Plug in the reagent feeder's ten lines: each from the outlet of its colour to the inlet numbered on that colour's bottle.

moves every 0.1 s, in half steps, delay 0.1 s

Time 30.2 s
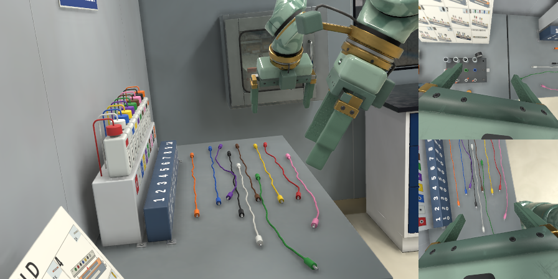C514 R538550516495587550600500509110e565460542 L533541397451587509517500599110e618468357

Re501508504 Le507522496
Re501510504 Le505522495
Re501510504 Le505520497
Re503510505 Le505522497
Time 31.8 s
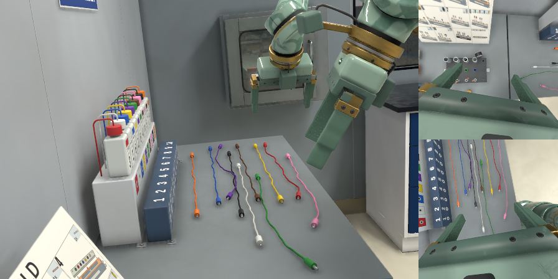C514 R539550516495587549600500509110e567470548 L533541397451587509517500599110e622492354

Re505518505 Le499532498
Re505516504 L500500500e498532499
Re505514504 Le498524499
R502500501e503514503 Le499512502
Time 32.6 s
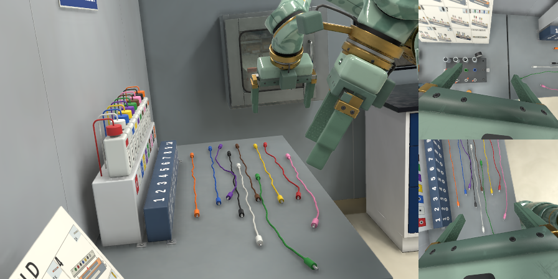C514 R539550516495587550600500509110e569476550 L533541397451587509517500599110e622500355

hold
Re502506501 L502502501e505490505
R500502500 Le504488507
hold
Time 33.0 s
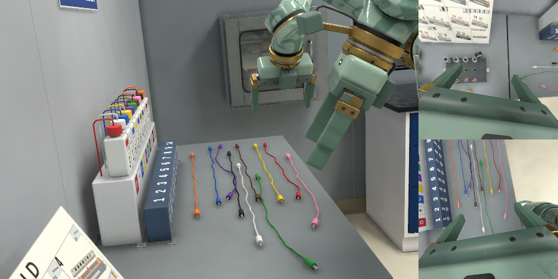C514 R539550516495587550600500509110e570478550 L533542397451587509517500599110e623498356

hold
hold
hold
R500504500e500506500 L500504500e501500502
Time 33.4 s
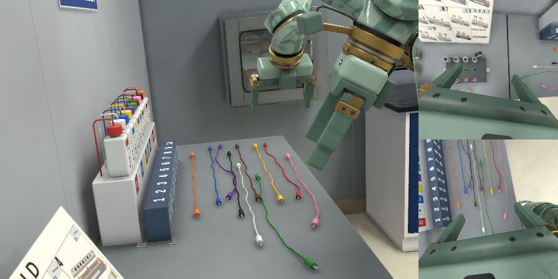C514 R539550516495587550600500509110e570478550 L533542397451587509517500599110e623497356

R499518502e498516499 L498518499e498516499
R499534502501500498500e494530498 L498536499e493542494
R498548499e488540499 L498548499e490560491
R498556499e485544500 L498554499e491566489
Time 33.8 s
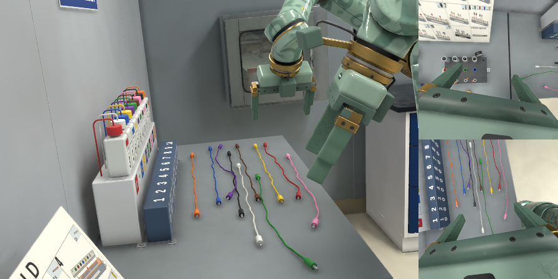C514 R538555516496587550600500509110e569482550 L533547397451587509517500599110e622501356

R500550500e487542503 L500550500e491562489
R502542501e489538503 L502542501e492558492
R504536501e491536504 L504536501e494554492
R504526501e495530505 L504526501e495550495
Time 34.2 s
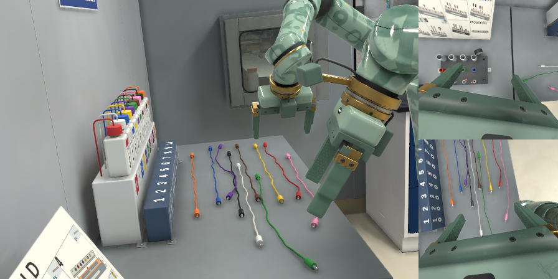C514 R538566516496587550600499509110e566491550 L532558397451587509517500599110e621515354

Re501516504 Le497530497
L502498501
hold
hold
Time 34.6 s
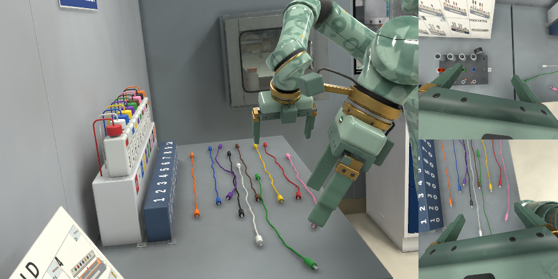C514 R538568516496587550600500509110e566495551 L533559397451587509517500599110e620521353

R500502500
L500502500
B501496500
R502500501499500502500 B502489499
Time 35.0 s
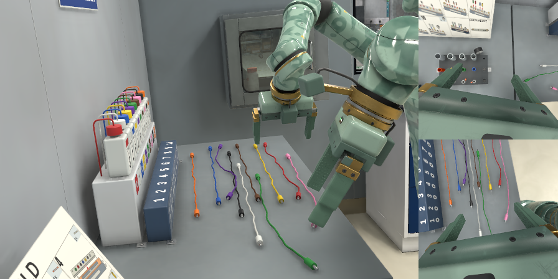C514 R538568516496587550600499509110e566495551 L533560397451587509517500599110e620521353

B503481499
B504473499
B506464499
B507457498
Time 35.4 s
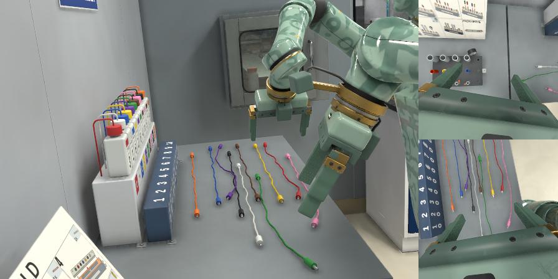C514 R536568525496587550600500508110e564495559 L530560406451587509517500599110e618521361

B508451497
B508445497
B509440498
B510435497
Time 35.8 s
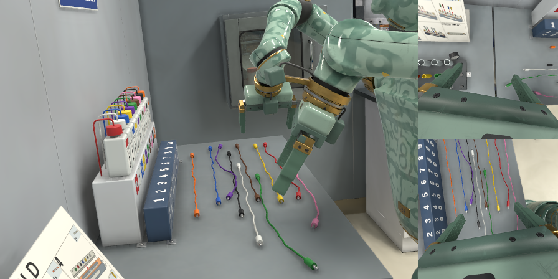C514 R531568548496587550600500508110e560495580 L524560429451587509518500598110e612521381

B511433497
B511431497
B511430497
B511429496
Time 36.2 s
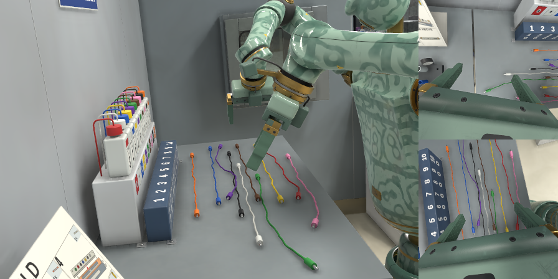C514 R524568578496587550600500507110e553495609 L517560459451587510519500598110e604521410

B511431496
B510433497
B510436498
B510439498
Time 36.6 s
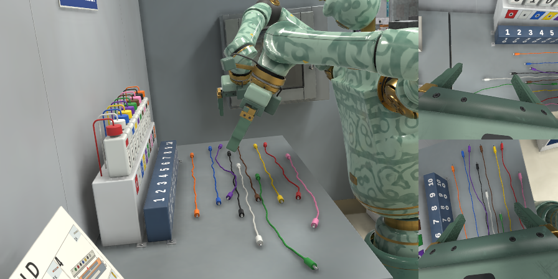C514 R518568608497587550600500506110e548495639 L509560490451587510520500598110e596521440

B509445497
B507451497
B506458498
B506465498
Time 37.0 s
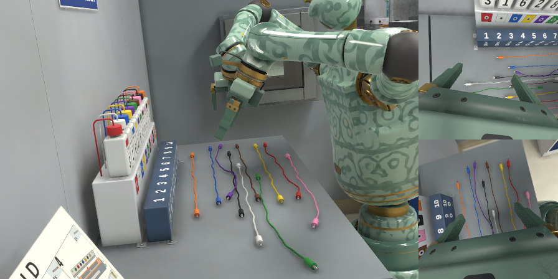C514 R514569632497587550600500505110e543495664 L503560514451587510521500598110e590521464

B505472499
B503480499
B502488499
hold
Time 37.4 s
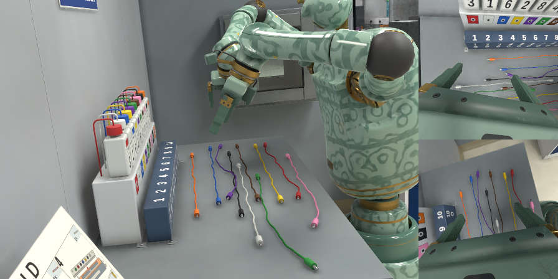C514 R511569643498587550600500505110e540495677 L501560525451587510521500598110e587521477

hold
hold
hold
hold
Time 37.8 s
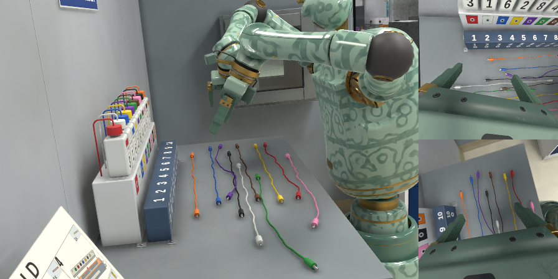C514 R511568643498587550600500505110e540495678 L501560525451587511521500598110e586521478

R496504505500500500490 L498504501500494500490
R490510508500498500480 L495512503500488500480
R481518516500496500500 L490522508500478500500e478504504
R473526522500494500490 L485530508500470500490e467508507
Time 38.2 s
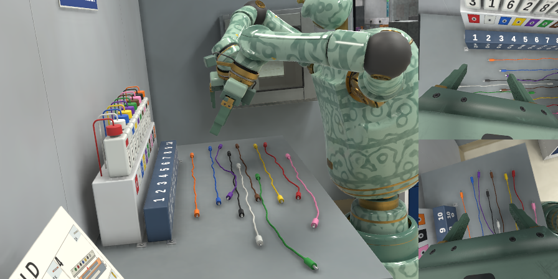C514 R510570645497587550600500506090e540495678 L500562525451587508515500599090e585521478

R470530525500494500500 L483538510500464500500e460508510
R468532525500494500490 L483538510500462500490e459500514
R468530526500492500500 L483536510499462502500e455496519
R468530526499492502490 L483536510499464502490e457492521
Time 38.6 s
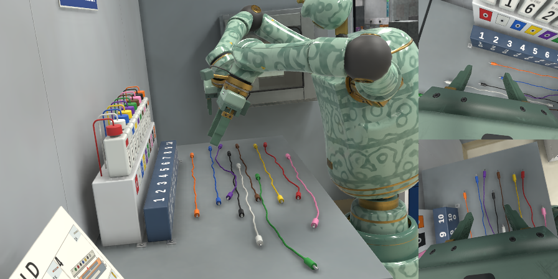C514 R503577650495587550599500510070e537499681 L496570527451587494488500599070e577522480

R468530526499494502500 L485538510500464500500
R468530525500494500490 L485538510500462500490
R468528525500492500500 L485536510500462500500
R468528525500492500490 L485534510500462500490
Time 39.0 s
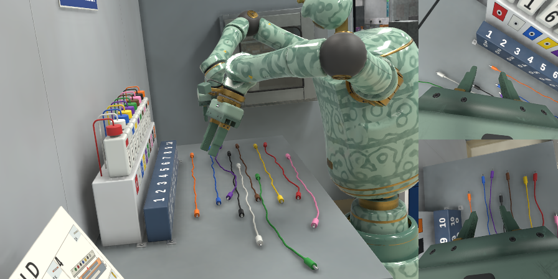C514 R496583655493587549599500515050e534504683 L492578530454587480461500592050e567520486

R470526525500494500500 L485532510500462500500
R468526526499494502490e488528520 L485532510502462501490
R468526525499492502500e486534521 L487532511501462502500
R468524525500492500496e487536523 L487530511500462500496
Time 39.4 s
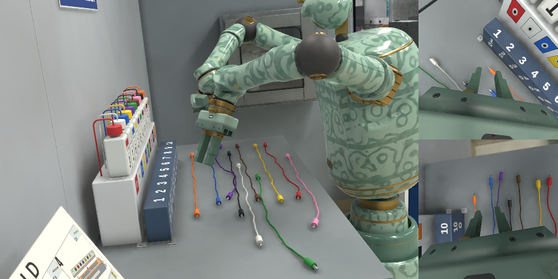C514 R489590661490587549598500520030e532508686 L489586532462587469436500577030e556520494

R468520525500494500500e489532518 L487528511500464500500
R470520525500494500500e494522515 L487526511500464500500
R471516523499494502500 L489522511500462500500
R471512523501492502500e493522511 L489520511500462500500
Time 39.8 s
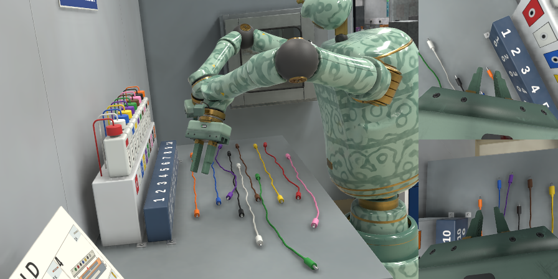C514 R482594666488587548597500525026e530515690 L486592534472587459417500556026e547522503

R473516524500492500500e492528514 L489522511500462500500
R471518523500494500500e494524515 L489526509500464500500
R474524520500494500500 L491530510500464500500
R476532518500494500500 L493538509500464500500
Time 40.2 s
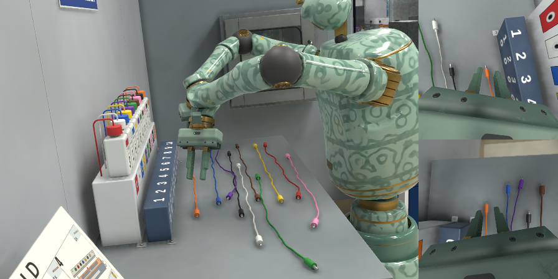C514 R476598671485587548596500529026e529520693 L483597536485587453405500531026e540525511

R481542516499494502500 L493546509499466502500
R487546511499494502500 L496548505499472502500
R492534506 L499536504500484500500
R498518501500498500500e497518503 L502520501500492500500
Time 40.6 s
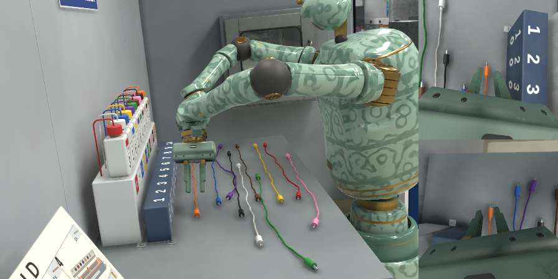C514 R472607674483587547594500533026e527526694 L482607538496587450400500508026e534532518

Re499512504 L502506501
hold
hold
hold
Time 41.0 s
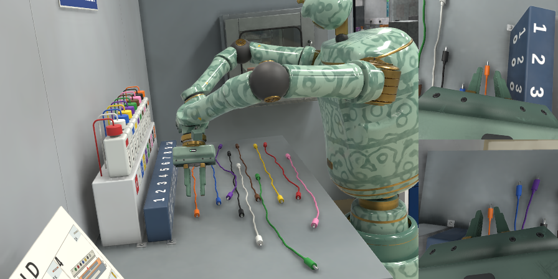C514 R472609674483587547594500534026e527528694 L482609538497586450400500506026e533534520

hold
hold
R502496501 L502496499
hold
hold
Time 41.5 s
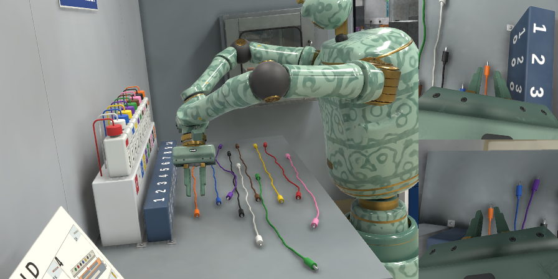C514 R472609674483587547594500534026e527528694 L482608538497587450400500506026e533534520

hold
R503504497500500500504 L501510498
R504512493 L500522494
R505524491 L500536492
R502534492502500501500 L500544494
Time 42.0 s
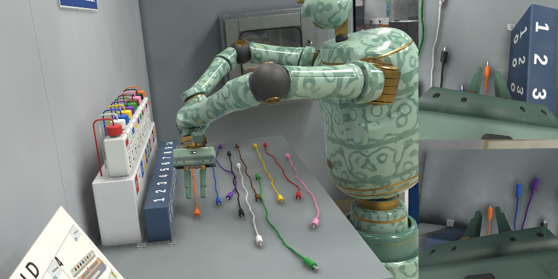C514 R472610674483587547594500534030e526529694 L482611537497587450400500506026e533535519

R501534496 L499540498
R501528498 L500530500
R502518499 L502518501
R502510501 L502510501
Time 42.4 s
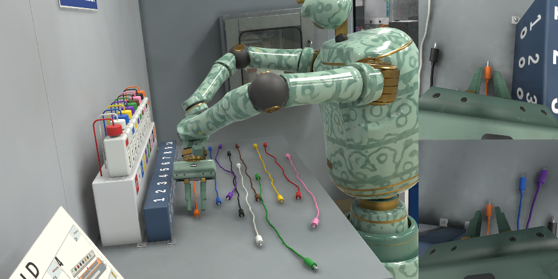C514 R472617673483586548594500534030e525533692 L481619536497586450400500506026e532541520

R502506501
R502504501 L502504501
hold
hold
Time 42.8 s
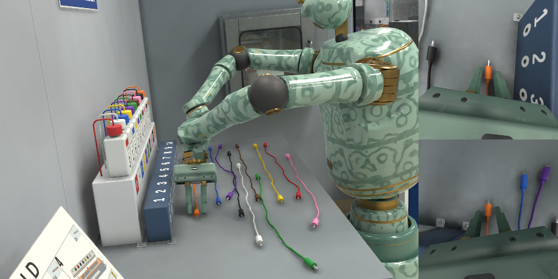C514 R472619673483586548594500534030e525535692 L482621536497586450400500506026e532542520

hold
R500502500
R500504500
R500506500
R500508500
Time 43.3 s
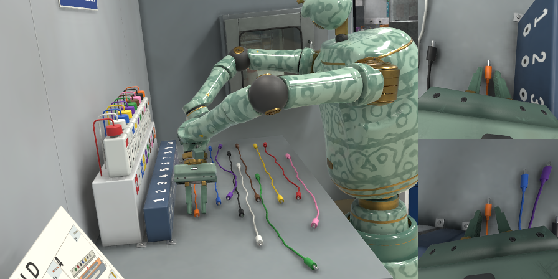C514 R472619673483586547594500534030e524535692 L482621536497586450400500506026e532542520

R502508501
R502508501
R502508501
R502498501 L500498500
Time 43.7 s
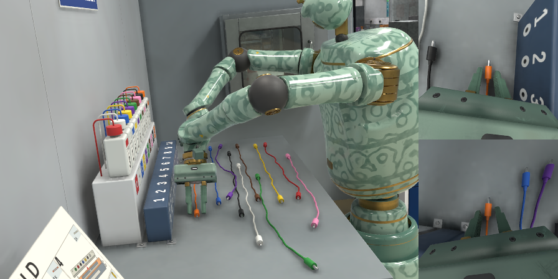C514 R472621673483586548594500534030e524536691 L482621536497586450400500506026e532542520

hold
hold
hold
hold
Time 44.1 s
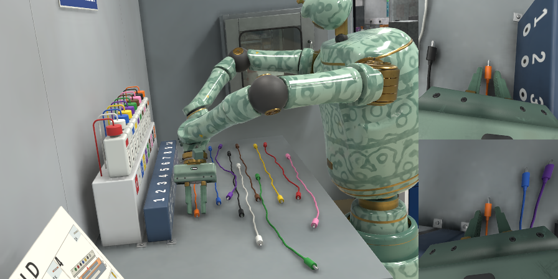C514 R472621673483586548594500534030e524536691 L481621536497586450400500506026e532542520

R500500500 L502500501
hold
hold
R502502501
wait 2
R502502501500500500470 L500498500500500500474
hold
L500500500
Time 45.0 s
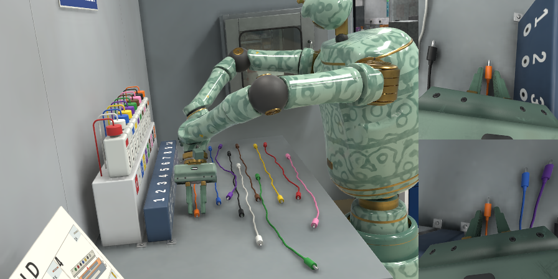C514 R473621673483586548594500534015e524536691 L482621537497587450400500506014e532542520

hold
R500498500 L501496498
R504486501 L502482501500502500500
R508464500498496501500 L505462504500506500500
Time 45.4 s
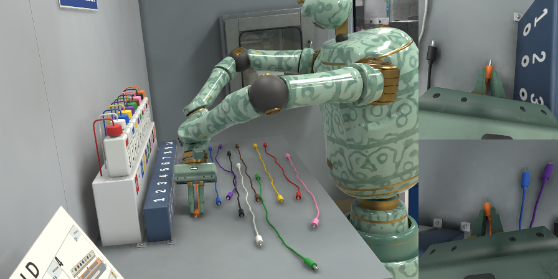C514 R472621672483586548594500534012e524536691 L482620537497587450400500506012e532542520

R515434500495488503500 L511434511499514502500
R519416497495480503500 L515416521499522502500
R522416494495474505500 L516416531502530501500
R521426491493470504500 L514426539502534501500
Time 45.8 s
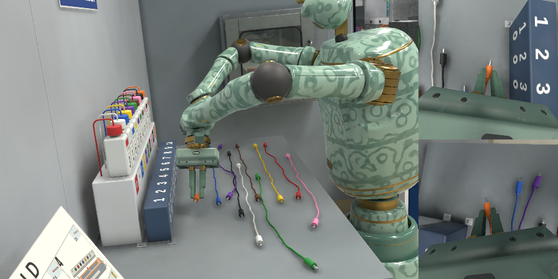C514 R475608672477587543591503542012e528527697 L483608539491586451401499516012e535532517

R520438489493468504500 L513438549501536502500
R520448487493468504500 L513448559501536502500
R521456485493470504500 L513456568502536501500
R519462482493470504500 L512460578502536501500
